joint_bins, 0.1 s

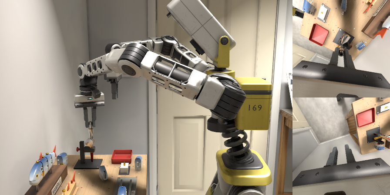R joints 130 39 -124 89 -60 85 -141, 477 -231 1099, 0 0 -100, 0 100 0, 24. L joints 115 -4 -128 55 -45 76 158, 531 -7 1030, 0 0 -100, 92 39 0, 17. Torso joints 424. Base. Camera 189 1106 1360, 11 -98 -19, -99 -11 -1

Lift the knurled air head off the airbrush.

128 127 128 128 128 128 128 56 130 128 129 126 129 131 130 0 128 128 128 128
